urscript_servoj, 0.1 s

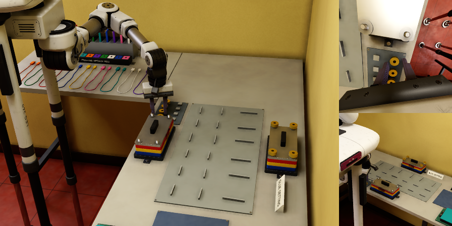R joints -82 95 101 136 94 79 20, 563 87 35, 0 0 -100, -96 -28 0, 36. Torso joints 629. Base. Camera 827 -1415 929, -13 85 -51, 99 12 -4
servoj([-1.4295, 1.6567, 1.7576, 2.3670, 1.6438, 1.3767, 0.3524])
rq_move(171)
set_torso([0.629])
set_base([0.000, 0.000, 0.0000])

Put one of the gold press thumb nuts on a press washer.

servoj([-1.4271, 1.6544, 1.7598, 2.3633, 1.6463, 1.3766, 0.3272])
